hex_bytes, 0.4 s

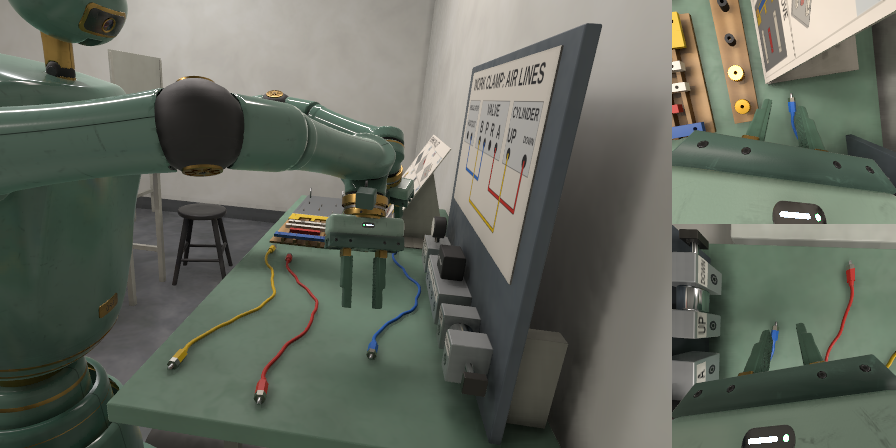R 58 281 536, 2 89 -46, -99 -5 -14, 34. L 151 282 961, 18 89 41, 88 4 -48, 34. Base. Camera 368, 2 30 95, 100 -7 0

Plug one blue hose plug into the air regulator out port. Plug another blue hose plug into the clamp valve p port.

7BE74D8A478D8779E5B0080288F8E386E8A367AB01800800800
